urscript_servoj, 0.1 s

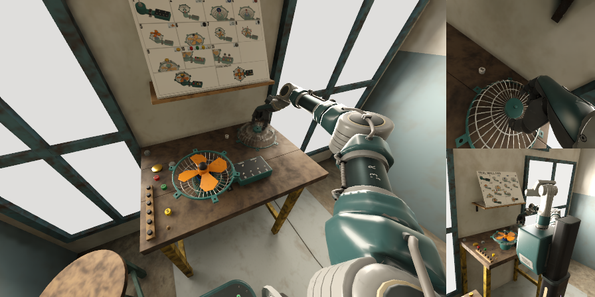R joints 91 54 -101 45 121 -55 -25, 634 -438 73, -3 18 -98, 98 17 0, 40, tips 15 9 124, 15 85 125, 6 43 74, -10 40 66, -22 39 60. Torso joints 563. Base. Head -21 43. Camera 70 -34 499, 71 -26 -66, -36 -93 -2
servoj([1.5967, 0.9487, -1.7583, 0.7910, 2.1143, -0.9621, -0.4280])
rq_move(149)
set_thumb([0.015, 0.009, 0.124])
set_index([0.015, 0.085, 0.125])
set_middle([0.006, 0.043, 0.074])
set_ring([-0.010, 0.040, 0.066])
set_little([-0.022, 0.039, 0.060])
set_torso([0.563])
set_base([0.000, 0.000, 0.0000])
set_head([-0.3638, 0.7587])

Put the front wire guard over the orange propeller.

servoj([1.5676, 0.9518, -1.7488, 0.7927, 2.1258, -0.9478, -0.4454])
rq_move(159)
set_thumb([0.015, 0.013, 0.124])
set_index([0.015, 0.082, 0.125])
set_middle([0.006, 0.044, 0.075])
set_little([-0.021, 0.039, 0.060])
set_base([0.000, 0.000, 0.0004])
